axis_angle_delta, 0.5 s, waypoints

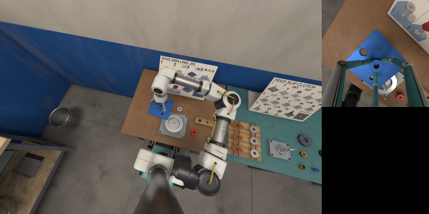R 393 116 136, 0 0 -100, 23 -97 0, 36, tips 0 -21 198, 22 14 200, -23 14 200. Base. Camera 88 15 954, 34 11 -93, 30 -95 0

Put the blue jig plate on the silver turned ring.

position: -3.3 -5.8 0.7; rotation: 0.00 0.01 -1.00 38.2; gripper: 3.8; thumb: 0.0 3.5 -1.4; index: -5.1 -2.7 -2.8; middle: 5.0 -2.8 -2.7
base: 0.0 0.0 0.0
